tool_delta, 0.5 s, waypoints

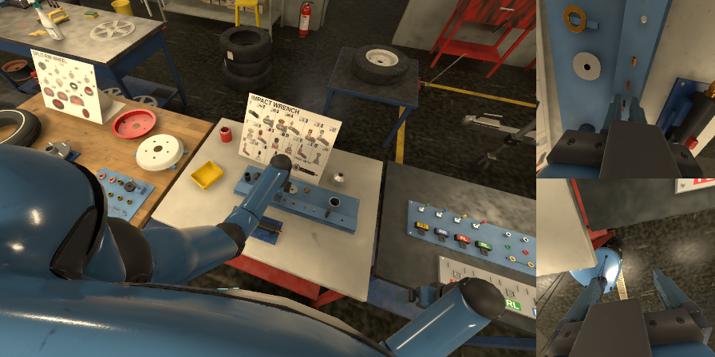R 446 748 52, 0 100 0, 94 0 -34, 94. L 49 839 465, 0 100 0, -34 0 -94, 17. Base. Camera 1733, 1 83 55, 100 -1 0

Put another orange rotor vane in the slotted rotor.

R500500500500500500500 L499500500500500500483 B500500500
